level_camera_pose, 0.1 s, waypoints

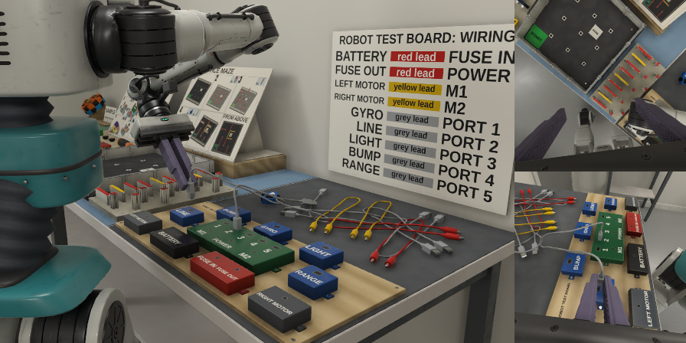R -150 273 973, 44 71 -55, -78 0 -62, 11. L -353 33 1165, 0 100 0, 100 0 -4, 128. Base. Camera 364, 0 25 97, 100 0 0
R462568493544571445422500438011 L412508541500600500600500496128 B500500500

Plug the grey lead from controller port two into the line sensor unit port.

R462574494543572446421501438000
